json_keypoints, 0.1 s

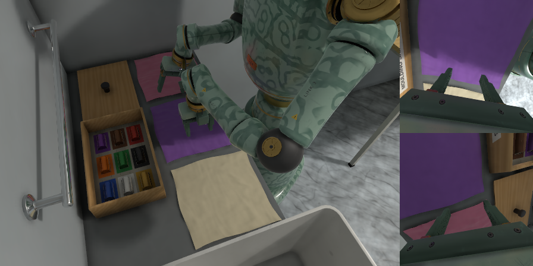R 383 -127 69, 35 -2 -94, 94 -3 35, 77. L 353 74 62, -1 0 -100, -100 4 1, 64. Base. Camera 540 583 782, -21 -55 -81, -94 35 -1
{"right": {"points": [341.4, -124.8, 181.3, 337.3, -125.8, 51.9, 428.3, -128.6, 85.4]}, "left": {"points": [354.0, 73.4, 182.0, 311.2, 75.4, 62.3, 395.2, 71.8, 61.7]}, "base": [0.0, 0.0, 0.000]}

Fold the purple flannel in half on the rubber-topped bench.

{"right": {"points": [343.9, -110.6, 182.4, 327.3, -111.0, 54.0, 421.0, -114.5, 78.5]}, "left": {"points": [354.0, 74.1, 181.7, 311.1, 75.9, 62.0, 395.2, 72.4, 61.4]}, "base": [0.1, 0.0, 0.000]}
